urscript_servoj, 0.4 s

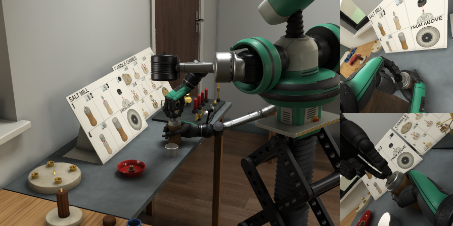R joints 33 -2 -76 63 77 19 39, 427 284 65, 2 99 -10, 100 -1 5, 0, tips 15 36 121, 21 57 123, 5 40 115, -12 50 119, -28 97 106. L joints 94 53 -106 120 57 -104 139, 424 246 140, -1 0 -100, -34 -94 0, 23, tips 15 -26 125, 24 -64 126, 7 -65 125, -10 -41 66, -21 -39 60. Torso joints 291. Base. Camera -1098 1409 899, 75 -56 -37, -60 -80 0
servoj([0.5792, -0.0268, -1.3243, 1.1008, 1.3368, 0.3243, 0.6733]) # right
rq_move(255) # right
set_thumb([0.015, 0.036, 0.121]) # right
set_index([0.021, 0.057, 0.123]) # right
set_middle([0.005, 0.040, 0.115]) # right
set_ring([-0.012, 0.050, 0.119]) # right
set_little([-0.028, 0.097, 0.106]) # right
servoj([1.6354, 0.9221, -1.8535, 2.0954, 0.9980, -1.8168, 2.4212]) # left
rq_move(193) # left
set_thumb([0.015, -0.026, 0.125]) # left
set_index([0.024, -0.064, 0.126]) # left
set_middle([0.007, -0.065, 0.125]) # left
set_ring([-0.010, -0.041, 0.066]) # left
set_little([-0.021, -0.039, 0.060]) # left
set_torso([0.291])
set_base([0.000, 0.000, 0.0000])

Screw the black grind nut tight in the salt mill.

servoj([0.5785, -0.0278, -1.3233, 1.0990, 1.3378, 0.3220, 0.6693]) # right
set_thumb([0.016, 0.064, 0.109]) # right
set_index([0.020, 0.044, 0.119]) # right
set_middle([0.005, 0.037, 0.114]) # right
set_ring([-0.012, 0.049, 0.119]) # right
set_little([-0.028, 0.098, 0.105]) # right
servoj([1.7022, 1.1707, -1.9635, 2.2940, 0.7135, -1.4341, 1.8312]) # left
rq_move(248) # left
set_thumb([0.017, -0.055, 0.114]) # left
set_index([0.022, -0.051, 0.121]) # left
set_middle([0.005, -0.052, 0.120]) # left
set_ring([-0.010, -0.041, 0.063]) # left
set_little([-0.020, -0.039, 0.057]) # left
set_torso([0.292])
set_base([0.000, 0.000, 0.0001])
